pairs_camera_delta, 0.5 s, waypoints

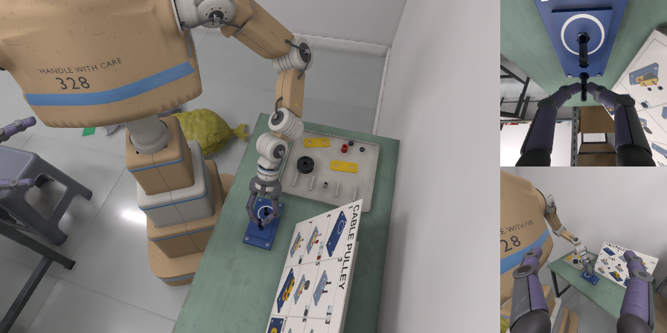R -410 -28 614, 95 -28 17, 32 79 -53, 126, tips 0 -74 146, 0 74 147. L 30 162 990, -12 91 39, 95 22 -23, 4, tips 0 11 145, 0 -9 146. Base. Camera 993, -8 -53 -84

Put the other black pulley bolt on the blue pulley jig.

L: position x=+1 y=+3 z=+5 grip=-4 thumb thumb_x=+0 thumb_y=-13 thumb_z=-5 index index_x=+0 index_y=+22 index_z=-11 | base forward=+1 left=+0 turn_left=+0.0
